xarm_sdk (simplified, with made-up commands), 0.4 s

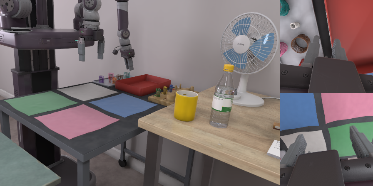R 350 -12 245, 0 0 -100, 0 -100 0, 94. L 165 466 111, 9 24 -97, 94 -35 1, 29. Base. Camera 1158 -701 421, -58 76 -30, 78 62 7
right.set_servo_cartesian([349.8, -12.3, 245.0, 179.9, 0.1, 0.0])
right.set_gripper_position(850)
left.set_servo_cartesian([165.5, 466.4, 111.0, 179.6, -14.7, 69.7])
left.set_gripper_position(266)
base.move(0.0, 0.0, 0.0)

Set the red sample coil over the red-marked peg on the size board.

right.set_servo_cartesian([349.7, -12.3, 245.0, 179.9, 0.1, 0.0])
left.set_servo_cartesian([94.4, 412.8, 112.2, 180.0, -15.3, 81.7])
left.set_gripper_position(293)
base.move(0.1, -0.1, 0.0)
